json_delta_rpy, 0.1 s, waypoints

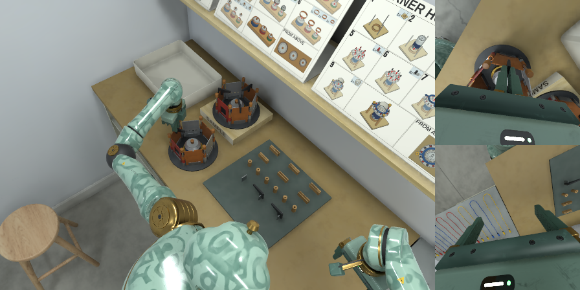R 402 -88 323, 0 0 -100, 0 100 0, 110. L 241 698 117, -3 3 -100, 75 66 -1, 5. Base. Camera 21 -150 1169, 25 53 -81, 90 -45 -1

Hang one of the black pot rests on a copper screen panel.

{"right": {"position": {"x": -0.3, "y": -0.2, "z": 0.3}, "rotation": {"roll": 0.0, "pitch": -0.2, "yaw": 0.0}}, "left": {"position": {"x": 0.8, "y": -1.1, "z": -3.5}, "rotation": {"roll": 0.0, "pitch": 0.0, "yaw": -0.1}, "grip": 0.20}, "base": {"forward": 0.2, "left": -0.3, "turn_left": 0.0}}
